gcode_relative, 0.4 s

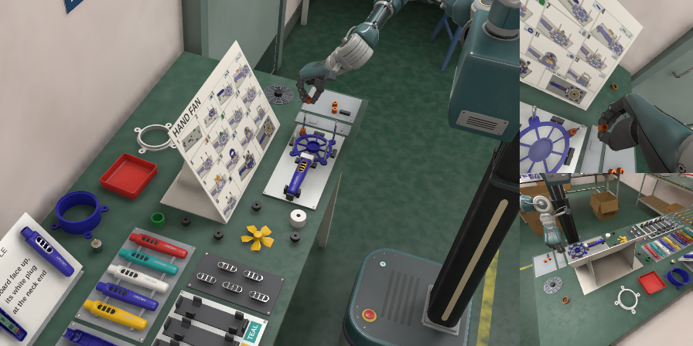R 472 -120 870, 0 0 -100, 98 -19 0, 7, tips 15 35 125, 24 56 126, 6 57 125, -10 41 57, -22 42 51. Base. Camera 194 1232 1963, 20 -67 -72, -94 -34 5

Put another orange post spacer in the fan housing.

G91 G1 X-1.8 Y85.7 Z24.0 A0.0 B0.0 C0.0 S0.0
M100 (middle) 0.2 1.2 0.8
M100 (ring) 0.1 1.0 -1.0
